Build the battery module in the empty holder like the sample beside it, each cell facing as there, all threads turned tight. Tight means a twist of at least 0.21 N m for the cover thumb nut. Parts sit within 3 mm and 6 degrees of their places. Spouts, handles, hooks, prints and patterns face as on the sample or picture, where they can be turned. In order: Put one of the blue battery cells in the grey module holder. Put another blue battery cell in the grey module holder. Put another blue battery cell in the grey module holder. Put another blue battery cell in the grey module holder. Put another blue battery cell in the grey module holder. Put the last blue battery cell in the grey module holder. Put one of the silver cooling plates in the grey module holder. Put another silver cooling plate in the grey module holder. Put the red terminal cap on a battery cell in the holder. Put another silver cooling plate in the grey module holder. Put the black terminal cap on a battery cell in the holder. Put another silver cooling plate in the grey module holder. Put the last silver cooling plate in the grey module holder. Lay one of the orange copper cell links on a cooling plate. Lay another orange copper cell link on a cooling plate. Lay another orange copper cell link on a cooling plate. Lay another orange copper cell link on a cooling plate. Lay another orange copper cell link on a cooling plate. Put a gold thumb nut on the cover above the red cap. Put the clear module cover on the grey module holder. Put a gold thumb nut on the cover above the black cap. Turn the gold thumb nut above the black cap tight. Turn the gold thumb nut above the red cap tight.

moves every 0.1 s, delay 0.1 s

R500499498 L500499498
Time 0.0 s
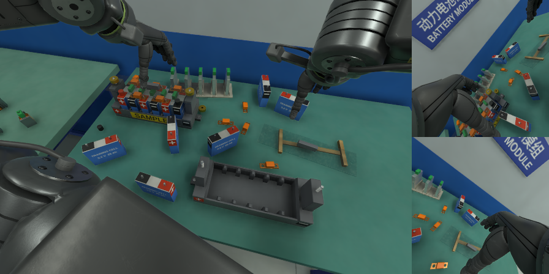C554 R551570324500600500551500586080t513490603i518589604m503590605r489590602l476588586e593508253 L475564339500600500449500414081t513510603i518411604m503410605r489410602l476412586e393523290 E531554

R500497498 L500497498
R500491498e500492501 L500491498e500491501
R501482499e500483501 L500482499e500482501
R501473499e500475500 L501473499e501474501
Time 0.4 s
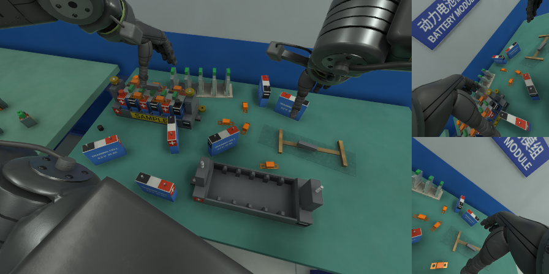C554 R551570324500600500551500586080t513490603i518589604m503590605r489590602l476588586e593509253 L475563339500600500449500414081t513510603i518411604m503410605r489410602l476412586e393524289 E531554

R501469498e500473499 L501469498e501473501
R500469498e500473499 L501469498e501474501
R500472498e500474500 L500471498e500475501
R500473499e500474501 L500473499e500474501
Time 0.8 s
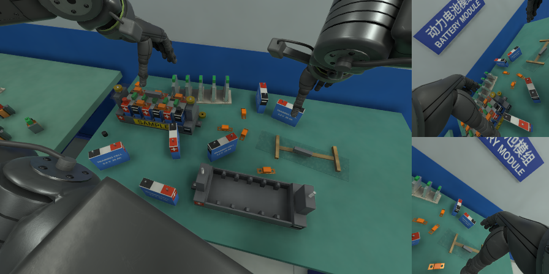C554 R551569324500600500551500586080t513490603i518589604m503590605r489590602l476588586e593509252 L475562339500600500449500414081t513510603i518411604m503410605r489410602l476412586e393524290 E531554

R500474499e500474501 L500474499e500474501
R500478498e500476502 L500478498e500475501
R500486498e500483502 L500486498e500482501
hold
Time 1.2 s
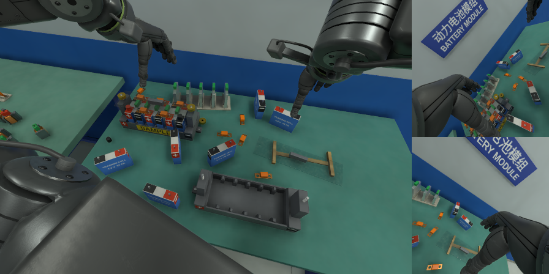C554 R551569324500600500551500586080t513490603i518589604m503590605r489590602l476588586e593509252 L475563339500600500449500414081t513510603i518411604m503410605r489410602l476412586e393524290 E531554

hold
hold
hold
R501499498
hold
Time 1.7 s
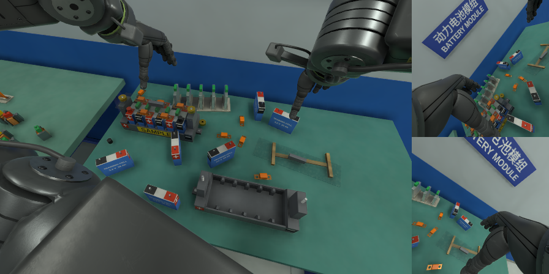C554 R551570324500600500551500586080t513490603i518589604m503590605r489590602l476588586e593508253 L475564339500600500449500414081t513510603i518411604m503410605r489410602l476412586e393523289 E531554

B502500506
B507501521
B513503539
B518505554
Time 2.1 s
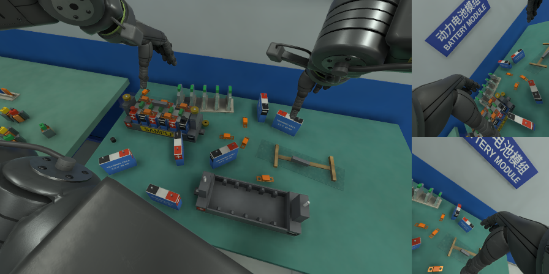C554 R551570325500600500551500586080t513490603i518589604m503590605r489590602l476588586e593508252 L475563339500600500449500414081t513510603i518411604m503410605r489410602l476412586e394523292 E531554

B521506563
B522506566
B521505563
B517504553
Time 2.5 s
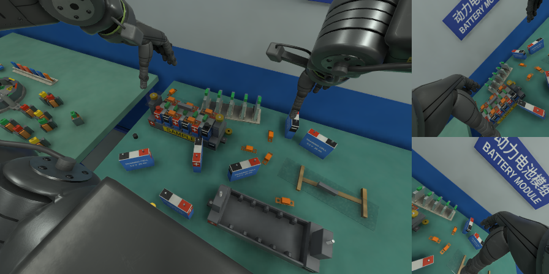C554 R551571324500600500551500586080t513490603i518589604m503590605r489590602l476588586e593508249 L475564339500600499449500414081t513510603i518411604m503410605r489410602l476412586e394523290 E531554

B512503537
B506501518
L501498496
hold
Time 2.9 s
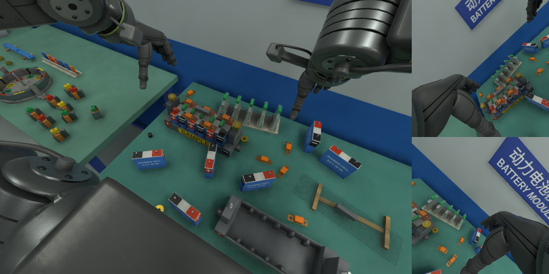C554 R551570324500600500551500586080t513490603i518589604m503590605r489590602l476588586e593508252 L475564338500600500449500414081t513510603i518411604m503410605r489410602l476412586e393523289 E531554

hold
hold
hold
Li500499500
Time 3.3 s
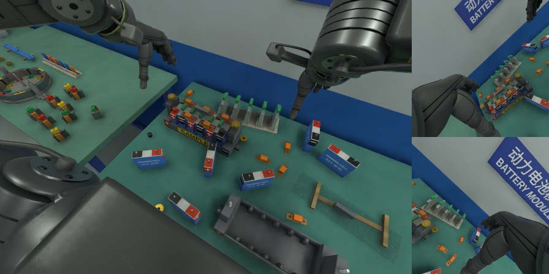C554 R551570325500600500551500586080t513490603i518589604m503590605r489590602l476588586e593508253 L475563339500600500449500414081t513510603i518411604m503410605r489410602l476412586e393523290 E531554

Lt500505498i500494497m500497498r500499500
Lt500512494i500489494m500490495r500494497l500497498
Lt498516490i500483490m500484490r500488493l499492494
Lt500516488i500482487m500483489r500486491l498486488
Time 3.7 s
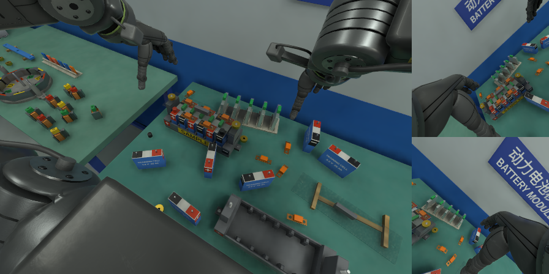C554 R551570324500600500551500586080t513490603i518589604m503590605r489590602l476588586e593508253 L475564339500600500449500414081t513515601i518408603m503407603r489408602l476412585e393523289 E531554

Lr500486490l498486486
Li500497495m500494494r500491493
Lt500502498i500497497m500498497r500494495
hold
